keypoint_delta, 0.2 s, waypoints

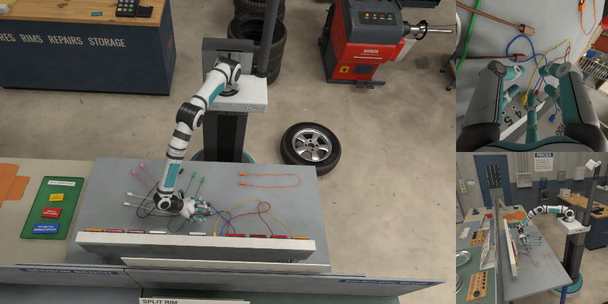R -69 1464 582, 72 69 5, 60 -58 -55, 50, tips 0 -33 147, 31 -10 146, 19 27 147, -19 26 146, -31 -10 146. Base. Camera 2393, 3 84 54, 100 -4 0

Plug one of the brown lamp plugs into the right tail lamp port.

R510503509502497497496503502t500500500i500500500m500500500r500500500l500500500 B500500500
